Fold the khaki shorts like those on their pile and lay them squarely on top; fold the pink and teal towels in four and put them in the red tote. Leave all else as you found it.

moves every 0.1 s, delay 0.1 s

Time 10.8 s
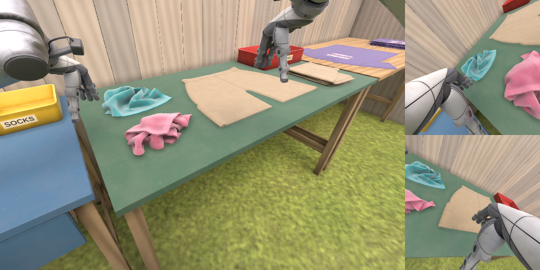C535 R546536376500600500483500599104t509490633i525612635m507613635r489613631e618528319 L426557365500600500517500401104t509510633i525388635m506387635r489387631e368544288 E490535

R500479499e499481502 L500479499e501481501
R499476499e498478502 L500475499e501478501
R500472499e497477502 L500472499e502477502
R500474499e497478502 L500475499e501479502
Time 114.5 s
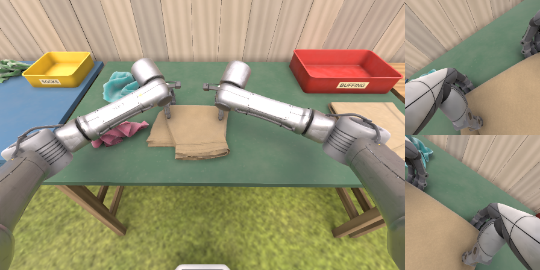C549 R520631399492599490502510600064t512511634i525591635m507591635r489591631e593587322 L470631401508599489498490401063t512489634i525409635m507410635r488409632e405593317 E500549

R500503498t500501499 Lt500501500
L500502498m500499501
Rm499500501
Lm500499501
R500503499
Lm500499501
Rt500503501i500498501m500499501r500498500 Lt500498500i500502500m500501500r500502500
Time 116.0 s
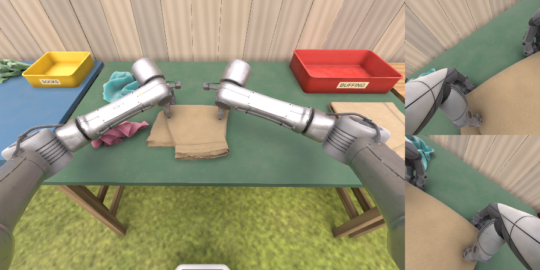C549 R520631398492599487502513599047t513518634i525580635m506584635r489580631e593587322 L470631400508599487498487401048t513482634i525420635m507416635r488420632e405593317 E500549

R500502496498500500500t501504500i500495500m500496501r500495500 L500502496t501496500i500505500m500505500r500506500
R500501496497500500500t501504500i500495500m500496501r500495500 L500502496498500500500t501496500i500505500r500506500
R500502496t501505500i500495500m500495500r500495500 L500501496497499500500t501496500i500505500m500504501r500506500
R500502496497500501500t501505500i500494500m500495500r500495500 L500501496t501496500i500505500m500504501r500506500
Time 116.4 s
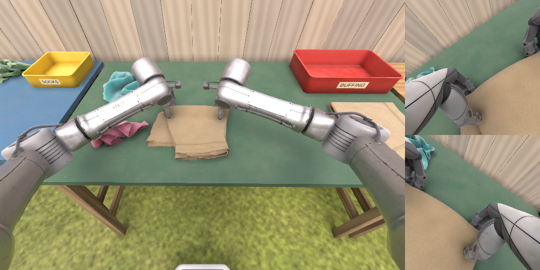C549 R520631397492599485502516599039t514522634i525575636m506579635r489575631e593586322 L470631399508598484498484401040t514479634i525424636m507421635r488427632e406592317 E500549

R500502495497500501500t501505500i500494500m500495500r500495500 L500502496497500500500t501495500i500505500m500504501r500506500
R500501496497500500500t501505500i500494500m500496501r500494500 L500502495497500500500t501495500i500506500m500504500r500506500
R500501496497500500500t501505500i500493500m500496501r500494500 L500502495497500500500t501495500i500506500m500504500r500506499
R500501496497500500500t501506499i499492499m500496500r500494500 L500501496496500500500t501495500i500506500m500504501r500507499
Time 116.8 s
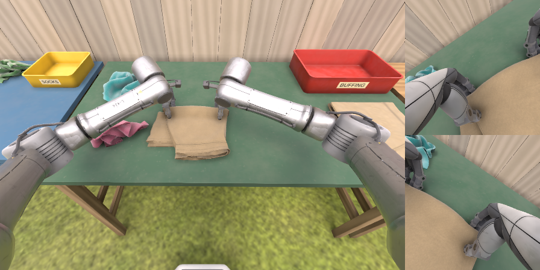C549 R520631396492598481501519598030t514526635i526571636m506573635r489569632e593586322 L470631398508598481499481402030t514475634i525430636m507427635r488434632e406592318 E500549

R501502496496500500500t501506500i499492499m500495500r500494500 L500501497496500500500t501495500i500507500m500504501r500506500
R501502496495500500500t501506500i499492499m500495500r500494499 L500502496496500500500t501494500i499507499m500504500r500505500
R500501496495500500500t501506500i500493499m500496500r500493499 L500502496495500500500t501494500i499508499m500505500r500506500
R500502496495500500500t501508499i500492499m500495500r500494499 L501502496494500500500t501493500i499508499m500505500r500507499
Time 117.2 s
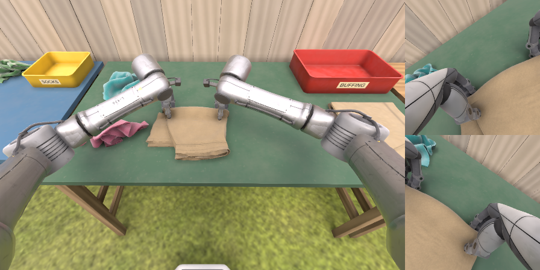C549 R520631394491596475501525597021t515528635i525565636m506567635r489562632e592585323 L470631397508597475499475403023t515473635i525434636m507432635r488439632e407591319 E500549

R500502497494500500500t501503499i500492499m500495500r500495500 L501501497493500500500t500497499i500508499m500505500r500507499
R501502497493500500500i499498499r500494500 L500502496492500500500i500503499m500505500r500507499
R501502497491500500500m500495500r500494500 L500502497491500501500m500506500r500506499
R501502497490500500500m500495500r500493499 L500501497490500501500m500505500
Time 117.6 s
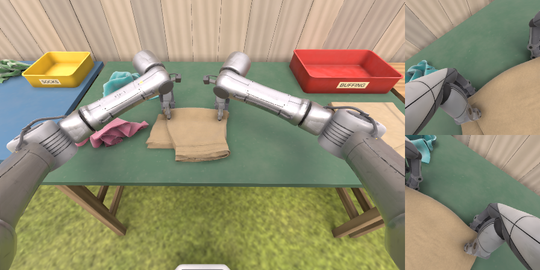C549 R520631393491593464501536593017t515528635i525562635m506561635r489556632e589583324 L470631396507593464499464407020t514474635i525438636m507438636r488446632e410589321 E500549

R500502497491500500500m500495500 L500501497491500500500m500506500
R500501496493500500500i500501500m500495500 L500501497493500500500m500507499
R500501496496500499500m500495500 L500501497m500507499
R501501497498500499500m500494500 Lm500508499
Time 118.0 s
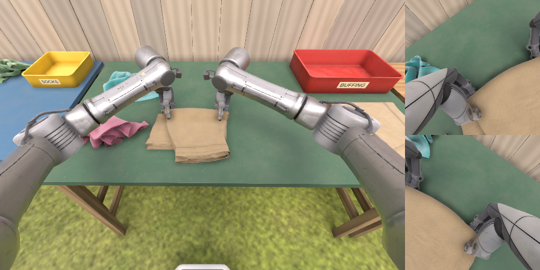C549 R520631392491590457502544590015t515528635i525561635m507557636r489553632e586582326 L470631395508590456499456410018t514475635i525439635m507442637r488447631e413586323 E500549

Rt501505499m500498499r500501500 Lt501488498i499504499m499504498r501500500
Rt502517496i499495498m500496497r500501500 Lt503475494i498511496m499507495
Rt503529491i498488496m499493495 Lt504464488i497517493m498511493
R500501499t504536486i498484493m499489494 Lt504463486i497517492r500501500
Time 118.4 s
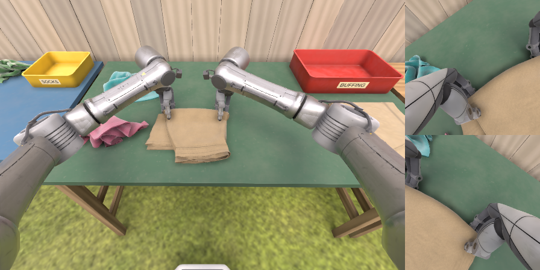C549 R520631392491589456502544590009t516533634i524559634m507556636r489554632e586582326 L470631395507590456499456410012t515470634i524442635m506443636r489446632e412587323 E500549

Rt504533487 Lt504465487m499513494
Rt504532487i498486494r500498499 Lt504466487
Rt504532487m499488494 Lt504466487i498515494r500503499
Rt504533486i497486494r500497499 Lt504465486i498516493m500514493
R500498498t504533487m498487494 L500498499t504465486i497517493
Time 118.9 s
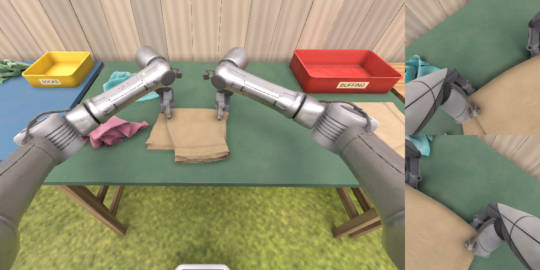C549 R520631392491589456502544590007t516534634i525557634m508556636r489555632e586582326 L470631395507589456499456410009t515468634i526444634m506443637r489446632e413587323 E500549

R500495498t504534487 L500495498t504464486m499515493
R501492498501500501500t504534486i496486494r500497499 L500492498t504464486
R501489498t504534486i496485494m499486494 L500489498501501500500t504464486i496516493
R501486498501500500500t504534486 L500486498t504464486
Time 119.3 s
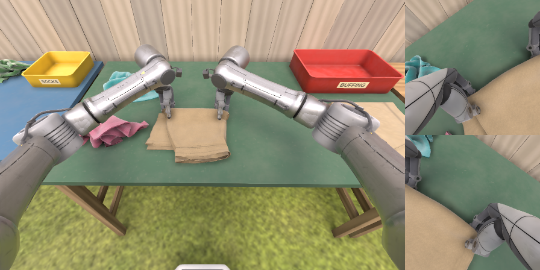C549 R520629392491590456501544590006t516535634i524558634m505556636r488554632e587581326 L471629394507590456499456410007t515468634i524444635m502445636r489448632e412586323 E500549

R500483498502500500500t504533486i498483493 L500484497501500500500t504464486i498517492
R500483497t504534486 L499483497501500500500t504464486i500518492
R501483497501500500500t504534486 L499483498501500500500t504464486
R500485498501500500500t504535486r501495498 L500484498501500500500t504464486
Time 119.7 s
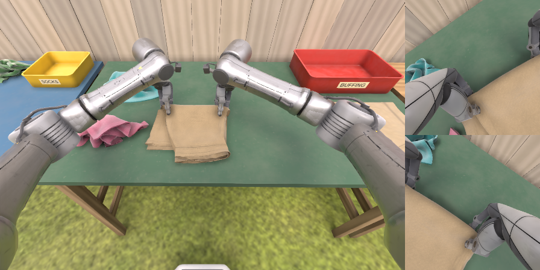C549 R520623391491590458501542591005t516534634i527556634m502554636r488552631e588578326 L470623394507590458498458409007t516468635i524444635m502445636r489449631e411583324 E500549

R500487498t504536485 L501487498501500500500t505463485m504513494
R500490498t504536485m504488494 L500490498t505462485i493514494
R500492498t504536485 L500493498t505462485m502514493
Rt504536485m502487493 L500495499t505461484
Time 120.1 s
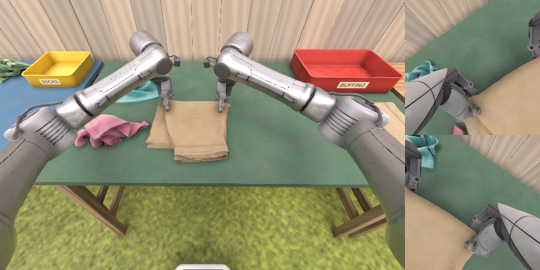C549 R520618391491591459501541591005t516534635i528555634m506554637r489552632e589577327 L470618393507591459499459409006t515468635i529447635m510444637r489447632e410582324 E500549

Rt505537485i494485493 Lt505461484i492515493
Rt505537485 Lt505461484
Rt505537485 Lt505461485
R500498499501500500500t505538485i492488494 Lt505461484
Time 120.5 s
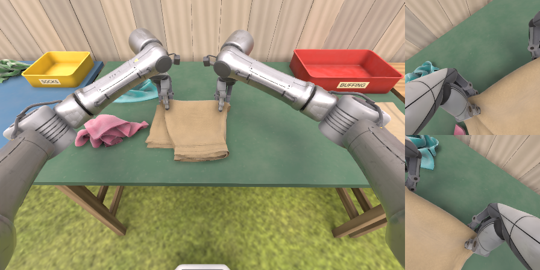C549 R520618391491591459501541591004t516533635i530553634m505554637r489552632e589577327 L470618393507591459499459409006t515468635i528447635m510444637r489447632e410582324 E500549

Rt505538484 Lt505461484i492516492
Rt505537485i493486494 Lt505461484
Rt505536484i496483492 Lt505461484
Rt505536485 Lt505461484
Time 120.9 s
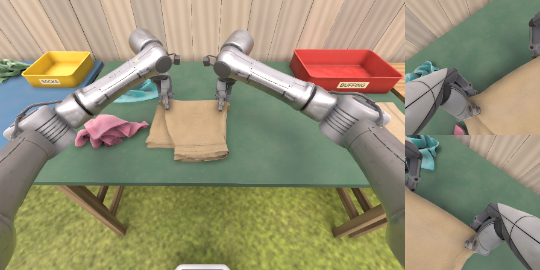C549 R520618391491591460501541591004t516534635i528555635m505554637r489551631e589577327 L470618393507591459498459409006t515468635i528447635m510444637r489447632e410582324 E500549

Rt505537484i493484493 Lt505461483i493517492
Rt505538484i492487494 Lt505461483
Rt505537484i493485493 Lt505461484
Rt505537484i495483492 Lt505461484i496519492
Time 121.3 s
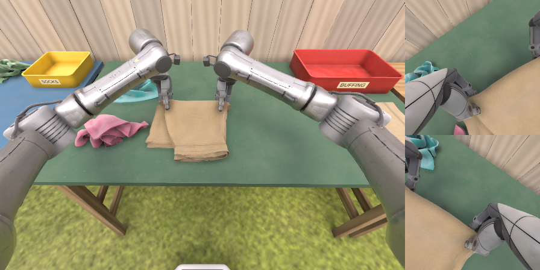C549 R520618391491591460501541591004t516534635i528556635m505554637r489551631e589577327 L470618393507591459498459409006t515468635i524446635m509445637r489447632e410582324 E500549

Rt505537484 Lt505461484
Rt505537484i492486493 Lt505461484i496519491
Rt505537484 Lt505460484
Rt505537484i493484492 Lt505459484
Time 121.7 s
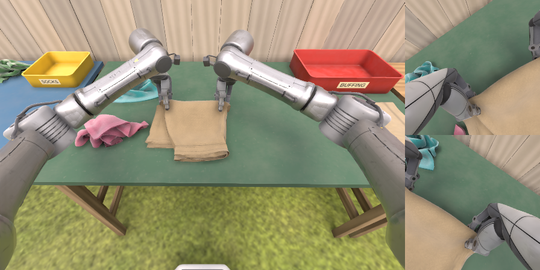C549 R520618391491591460502541591004t516534635i527556635m505554637r489551631e589577327 L470618393507591459498459409006t515468635i525447635m509445637r489448632e410582324 E500549

Rt505537485 Lt505459484
Rt505537484i496482492 Lt505459483
Rt505537484i494484492 Lt505459483
Rt505537484i496482492 Lt505459483
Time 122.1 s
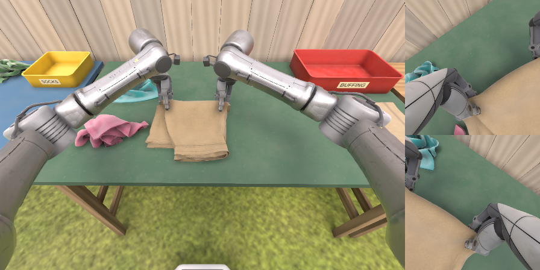C549 R520618391491591460501541591004t516535635i519557635m505554637r489551631e589577327 L470618393507591458499458409006t515468636i526448635m510445637r489447632e410582324 E500549

Rt505536484 Lt505459483
Rt505536484 Lt505459483
Rt505536484 Lt505459483
Rt505536484 Lt505459483
Rt505536484 Lt505459483
Rt505536484 L500498498t505459483
R501494498t505536484 L500494497501501500500t505459483
R501488496501500500500t505536484 L500489496502501500500t505459483
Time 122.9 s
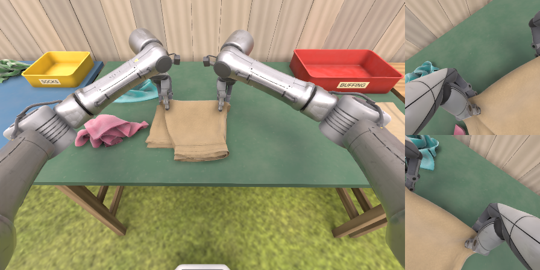C549 R520618391491591460501541591004t516535635i518556635m505554637r489551631e589576327 L470617393507591459498459409006t515468636i526448635m510445637r489447632e410582324 E500549

R500480494502500500500t505536484 L500481494503500500500t505459483
R500475492503500500500t505536484 L500475492503500500500t505459483
R500471490503500499500t505536484 L500471489503500500500t505459483
R500469488504500499500t505536484 L500469486503500500500t505459483
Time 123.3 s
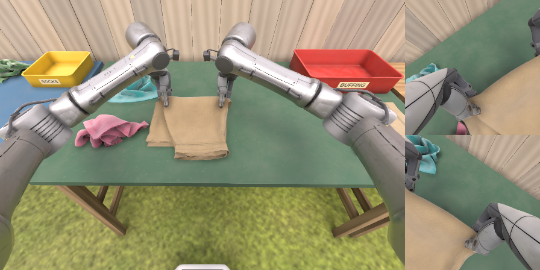C549 R520608388491593463502537593004t516535635i518557635m505554637r489551631e591573327 L470608390507593463498463407006t515468636i526448635m510445637r489447632e407579324 E500549

R500469485504500500500t505536484 L500469484504500500500t505459483
R500471483504500500500t505536484 L500470483505500499500t505459483e486484499
R500472481504500500500t505536484e509488500 L500472480505500499500t505459483e481478498
R500472479505500500500t505536484e510487499 L500473477505501500500t505459483e482480497
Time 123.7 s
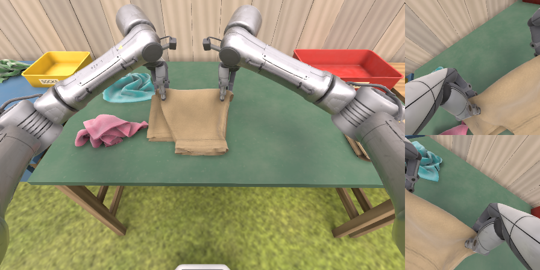C549 R520596382491595470502530595004t516535635i518557635m505554637r489551631e596569326 L470596384508595470498470405006t515468636i526448635m510445637r489447632e400573323 E500549

R500474476505500500500t505536484e514480498 L500474475505501500500t505459483e482479496
R500476474505500500500t505536484e515477498 L500476473505500500500t505459483e482478495
R501479474505500500500t505536484e514477497 L499479473504500500500t505459483e482478494
R500483477504500500500t505536484e512478497 L499482476503500500500t505459483e484479494
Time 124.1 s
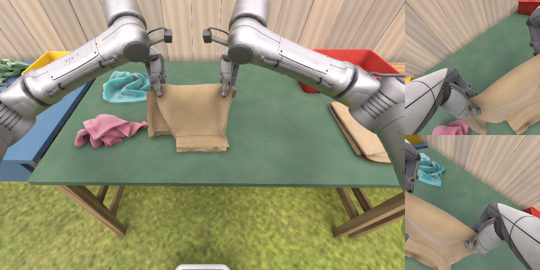C549 R520586372491597478502522597004t516535635i518557635m505554637r489551631e602560325 L470586374507597478498478403006t515468636i526447635m510445637r489447632e392564320 E500549

R500487482503500500500t504536484e508484498 L500487481502500500500t505459483e488485495
R500491487t504536484 L500492486502500499500t505459483
R501495493t504536484 L500495493t505459483
Rt504536484 Lt505459483
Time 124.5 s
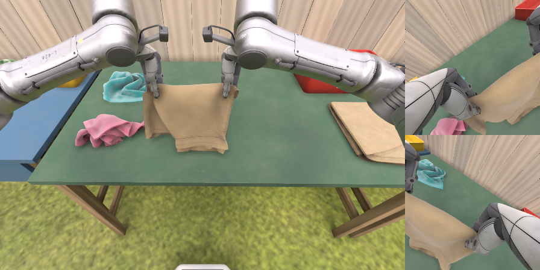C549 R520582367491598481502519598004t516535635i518557635m505554637r489551631e605556325 L470583368508598481498481402005t515468636i526447635m510445637r489447632e388560319 E500549

Rt504536484 Lt505459483
Rt504536484 L501499499t505459483
R500498498t504536484 Lt505459483
Rt504536484 Lt505459483
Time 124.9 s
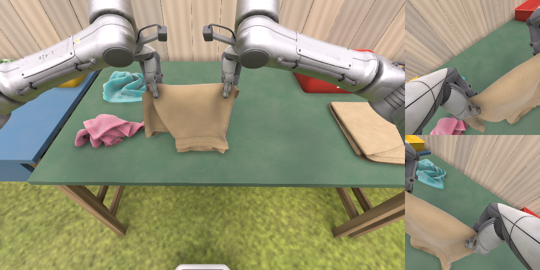C549 R520582367491598480502520598004t516535635i518557635m505554637r489551631e605556325 L470583368508598481498481402005t515468636i526447635m510445637r489447632e389560319 E500549

Rt504536484 Lt505459483
Rt504536484 Lt505459483
R500497499t504536484 L500497499t505459483
R500491499t504536484e499493500 L500491498t505459483e501492501
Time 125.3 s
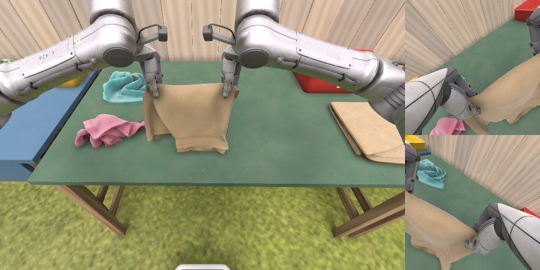C549 R520582367491598480502520598004t516535635i518557635m505554637r489551631e605556325 L470582368508598481498481402005t515468636i526447635m510445637r489447632e389560319 E500549

R501483499t504536484e499484500 L500482498t505459483e501484501
R501475498t504536484e499478500 L500475498t505459483e502478501
R501472498t504536484e498476501 L500471498t505459483e502476502
R500476499t504536484e498479501 L500475499t505459483e502478502
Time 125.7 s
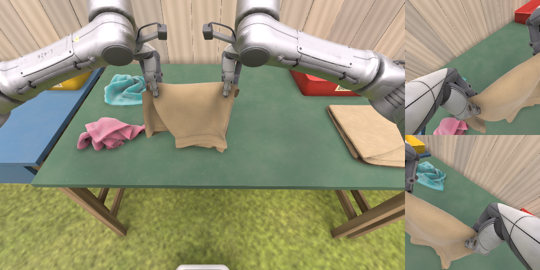C549 R520581367491598481502520598004t516535635i518557635m505554637r489551631e605555325 L470581368508598481498481402005t515468636i526447635m510445637r489447632e389559319 E500549

R500482499t504536484e499483500 L500482499t505459483e502483501
R500480499t504536484e499482500 L500481499t505459483e502482501
R501478499t504536484e499480500 L500478499t505459483e502480501
R501478498t504536484i503481491e499479500 L500477498t505459483e501479501
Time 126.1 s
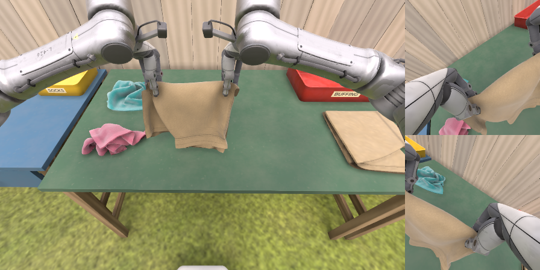C549 R520581367491598480502520598004t516535635i518557635m505554637r489551631e605555325 L470581368508598481498481402005t515468636i526447635m510445637r489447632e389559319 E500549

R500482498t504536484e499482500 L500482498t505459483e502481501
R500489499t504536484e499488500 L500489499t505459483e501488500
Rt505536484 Lt505459483
Rt505536484 Lt505459483
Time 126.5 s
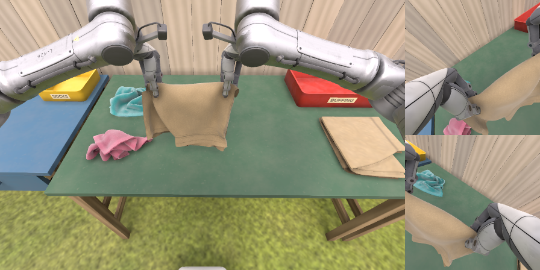C549 R520583367492598480502520598004t516535635i522556635m505554637r489551631e605556325 L470583368508598481498481402005t515468636i526447635m510445637r489447632e388560319 E500549

Rt505536485 Lt505459483
R501497499501500500500t505536485 Lt505459483
R501497498t505536485 Lt505459483
Rt505536484 Lt505459483
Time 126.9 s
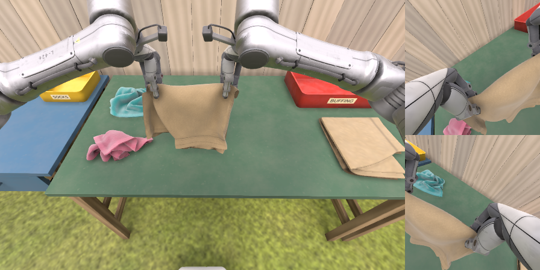C549 R520582367492598481502519598004t516535635i522556635m505554637r489551631e605555324 L470583368508598481498481402005t515468636i526447635m510445637r489447632e388560318 E500549

Rt505536484 Lt505459483
Rt505536484 Lt505459483
Rt505536484 Lt505459483
Rt505536484 Lt505459483
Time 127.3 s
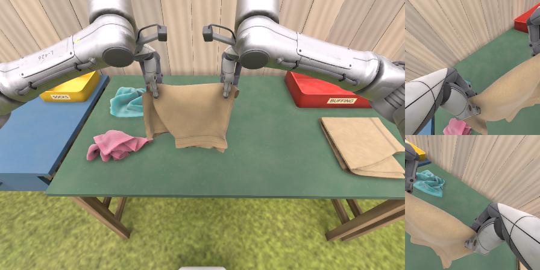C549 R520582367492598481502519598004t516535635i522556635m505554637r489551631e605555324 L470583368508598481498481402005t515468636i526447635m510445637r489447632e388560318 E500549

Rt505536484 Lt505459483
Rt505536484 Lt505459483
Rt505536484 Lt505459483
Rt505536484 Lt505459483
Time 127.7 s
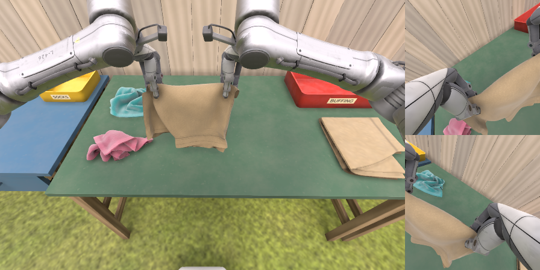C549 R520582367492598481502519598004t516535635i522556635m505554637r489551631e605555324 L470583368508598481498481402005t515468636i526447635m510445637r489447632e388560318 E500549

Rt505536484 Lt505459483
Rt505536484 Lt505459483
Rt505536484 Lt505459483
Rt505536484 Lt505459483
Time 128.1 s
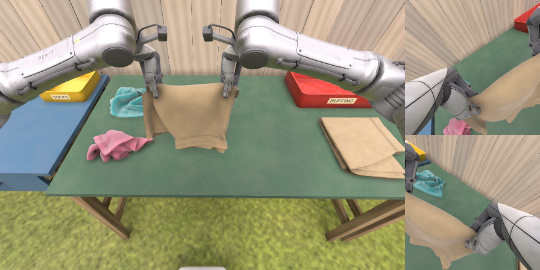C549 R520582367492598481502519598004t516535635i522556635m505554637r489551631e605555324 L470583368508598481498481402005t515468636i526447635m510445637r489447632e388560318 E500549

Rt505536484 Lt505459483
Rt505536484 Lt505459483
Rt505536484 Lt505459483
Rt505536484 Lt505459483
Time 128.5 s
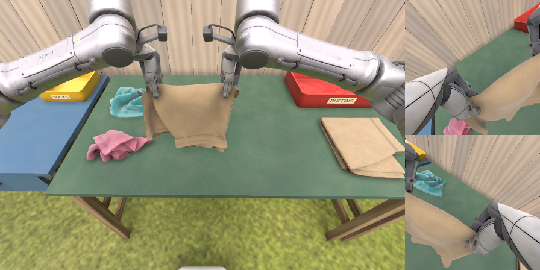C549 R520582367492598481502519598004t516535635i522556635m505554637r489551631e605555324 L470583368508598481498481402005t515468636i526447635m510445637r489447632e388560318 E500549

Rt505536484 Lt505459483
Rt505536484 Lt505459483
Rt505536484 Lt505459483
Rt505536484 Lt505459483
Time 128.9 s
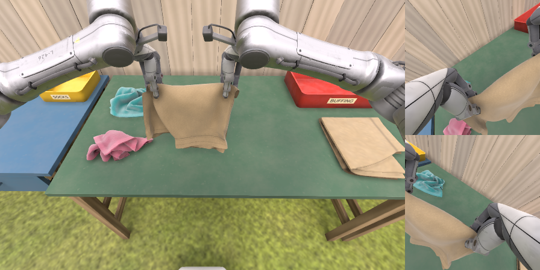C549 R520582367492598481502519598004t516535635i522556635m505554637r489551631e605555324 L470583368508598481498481402005t515468636i526447635m510445637r489447632e388560318 E500549

Rt505536484 Lt505459483
Rt505536484 Lt505459483
Rt505536484 Lt505459483
Rt505536484 Lt505459483 B499499501
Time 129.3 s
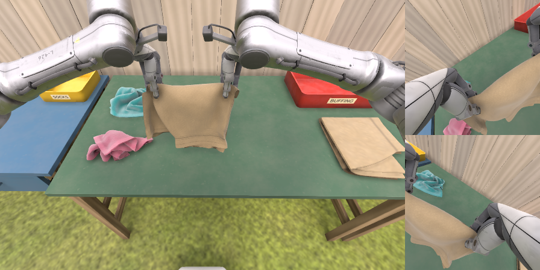C549 R520582367492598481502519598004t516535635i522556635m505554637r489551631e605555324 L470583368508598481498481402005t515468636i526447635m510445637r489447632e388560318 E500549

Rt505536484 Lt505459483 B498496502
Rt505536484 Lt505459483 B496491505
Rt505536484 Lt505459483 B495486507
Rt505536484 Lt505459483 B493482510
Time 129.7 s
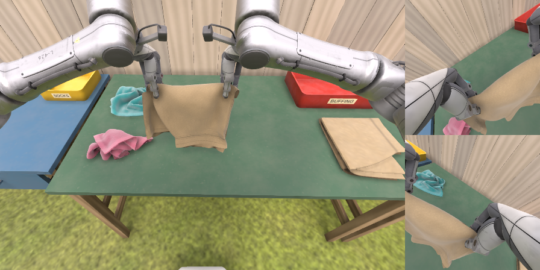C549 R520582366492598481502519598004t516535635i522556635m505554637r489551631e606555324 L470583368508598481498481402005t515468636i526447635m510445637r489447632e389560318 E500549

Rt505536484 Lt505459483 B491478512
Rt505536484 Lt505459483 B489473515
Rt505536484 Lt505459483 B487469517
Rt505536484 Lt505459483 B486465519
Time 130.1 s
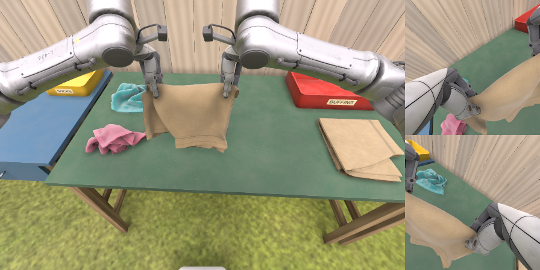C549 R520582366492598481502519598004t516535635i522556635m505554637r489551631e606555324 L470583368508598481498481402006t515468636i526447635m510445637r489447632e389560318 E500549

Rt505536484 Lt505459483 B484461521
Rt505536484 Lt505459483 B483457524
Rt505536484 Lt505459483 B481453526
Rt505536484 Lt505459483 B480450527
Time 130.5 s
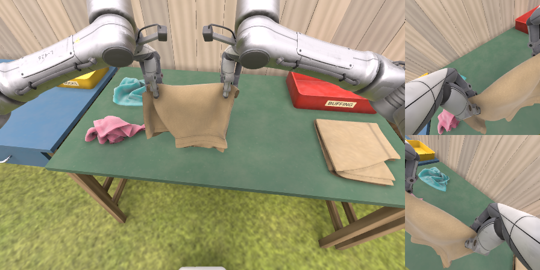C549 R520582366492598481502519598004t516535635i522556635m505554637r489551631e604555324 L470583368508598481498481402006t515468636i526447635m510444638r489447632e387560321 E500549

Rt505536485 Lt505459483 B479447529
Rt505536485 Lt505459483 B478444531
Rt505536484 Lt505459483 B477441532
R501499499t505536484 Lt505459483 B476439533
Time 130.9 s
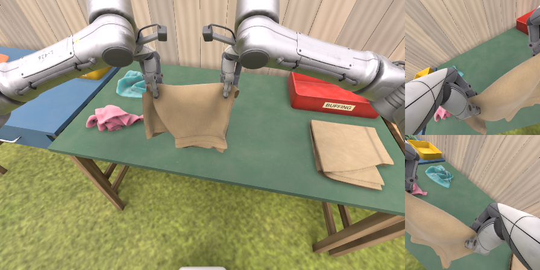C549 R520582367492598481502519598004t516535635i522556635m505554637r489551631e604555325 L470583368508598481498481402005t515468636i526447635m510444638r489447632e387560321 E500549

Rt505536484 Lt505459483 B475437535
Rt505536484 Lt505459483 B474434536
Rt505536485 Lt505459483 B474432537
Rt505536485 L502499498500500501500t505459483 B474431538
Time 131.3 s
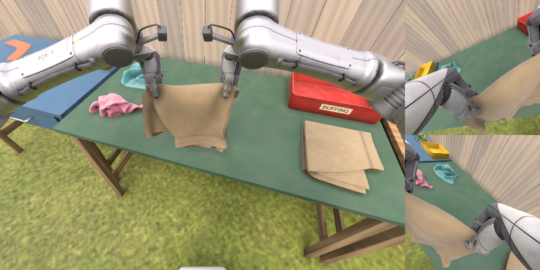C549 R520582367492598481502519598004t516535635i522556635m505554637r489551631e605555325 L470582368508598481498481402005t515468636i526447635m510444638r489447632e389560319 E500549

Rt505536484 L502499499t505459483 B473430539
Rt505536484 Lt505459483 B473429538
Rt505536484 Lt505459483 B472428539
Rt504536484 Lt505459483 B472428539
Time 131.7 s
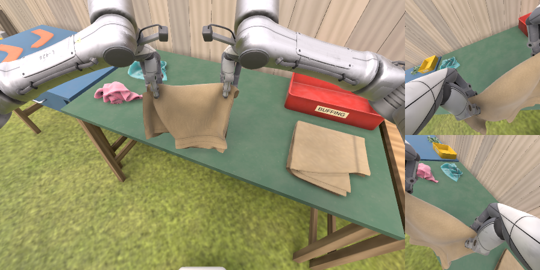C549 R520582367492598481502519598004t516535635i522556635m505554637r489551631e605555325 L470583368507598481498481402005t515468636i526447635m510444638r489447632e389560319 E500549

Rt504536484 Lt505459483 B472428540
Rt504536484 Lt505459483 B473428540
Rt504536484 Lt505459483 B473428539
Rt504536485 Lt505459483 B473429538
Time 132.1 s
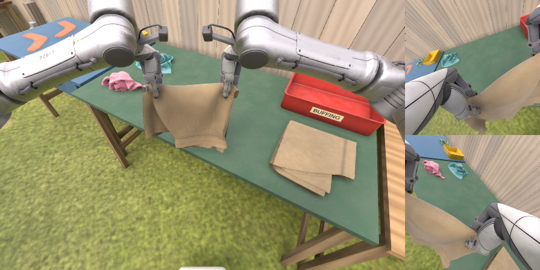C549 R520582367492598481502519598004t516535635i522556635m505554637r489551631e603555325 L470583368507598481498481402005t515468636i526447635m510444638r489447632e387560322 E500549

Rt504536485 Lt505459483 B473431538
Rt504536484 Lt505459483 B474433537
Rt504536484 Lt505459483 B474434536
Rt504536484 Lt505459483 B475436535
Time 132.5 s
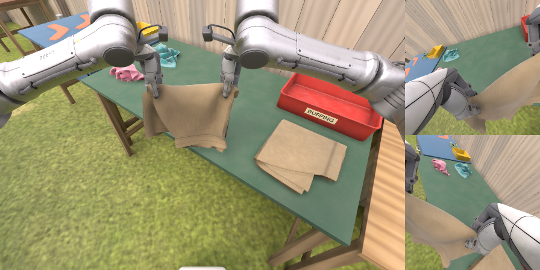C549 R520582367492598481502519598003t516536635i522556635m505554637r489551631e605555325 L470583368507598481498481402005t515468636i526447635m510444638r489447632e389560319 E500549

Rt504536484 Lt505459483 B476438534
Rt504536484 Lt505459483 B477441532
Rt504536484 Lt505459483 B478444531
Rt504536484 Lt505459483 B479447529
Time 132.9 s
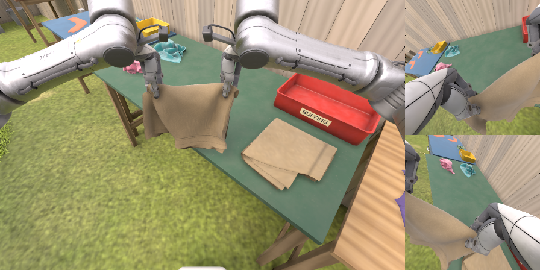C549 R520582367492598481502519598003t516536635i522556635m505554637r489551631e603555325 L470583368507598481498481402005t515467636i526447635m510444638r489447632e387560321 E500549

Rt504536484 Lt505460483 B480450527
Rt504536484 L499499499t505460483 B481453526
Rt504536484 Lt505459483 B483456524
Rt504536484 Lt505459483 B484460521
